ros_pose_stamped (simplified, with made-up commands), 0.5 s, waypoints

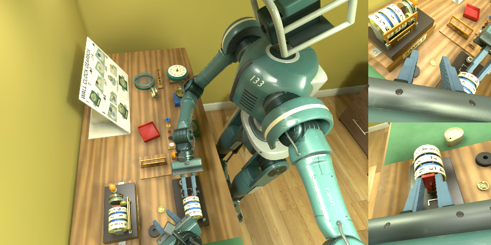R 349 236 85, 1 87 -50, 100 -1 0, 21. L 455 332 167, 40 -72 -57, -87 -49 1, 38. Base. Camera 448 543 912, -13 -60 -79, -98 18 2
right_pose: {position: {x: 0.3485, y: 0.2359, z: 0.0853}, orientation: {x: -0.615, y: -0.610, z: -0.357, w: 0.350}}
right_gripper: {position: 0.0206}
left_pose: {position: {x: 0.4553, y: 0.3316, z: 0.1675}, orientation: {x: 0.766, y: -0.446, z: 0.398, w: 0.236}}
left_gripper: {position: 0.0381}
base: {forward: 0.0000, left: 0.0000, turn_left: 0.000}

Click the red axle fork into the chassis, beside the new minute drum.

right_pose: {position: {x: 0.3485, y: 0.2359, z: 0.0753}, orientation: {x: -0.612, y: -0.611, z: -0.355, w: 0.354}}
right_gripper: {position: 0.0000}
left_pose: {position: {x: 0.4556, y: 0.3321, z: 0.1676}, orientation: {x: 0.766, y: -0.446, z: 0.398, w: 0.236}}
base: {forward: -0.0003, left: 0.0003, turn_left: 0.000}
